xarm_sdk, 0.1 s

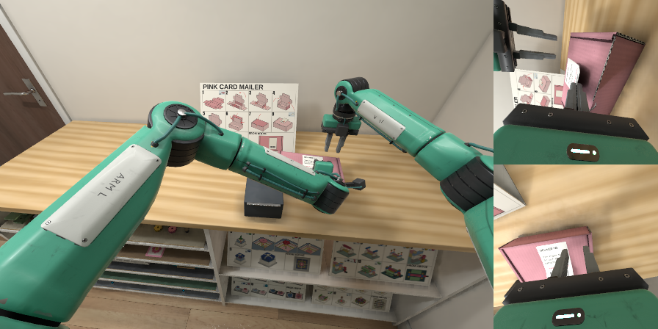R 760 -267 125, -1 0 -100, -13 -99 0, 30. L 667 -196 95, 90 -12 -43, -42 5 -90, 0. Base. Camera 142 3 554, 76 5 -64, 7 -100 0
right.set_servo_cartesian([760.2, -267.2, 125.5, 179.8, 0.5, -7.3])
right.set_gripper_position(230)
left.set_servo_cartesian([666.9, -195.6, 94.9, -115.2, -0.2, -97.5])
left.set_gripper_position(1)
base.move(0.0, 0.0, 0.0)

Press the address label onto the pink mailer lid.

right.set_servo_cartesian([762.0, -222.6, 111.3, 179.9, 0.3, -6.9])
left.set_servo_cartesian([666.4, -195.4, 93.1, -115.3, -0.2, -97.5])
left.set_gripper_position(0)
base.move(0.1, 0.0, 0.0)
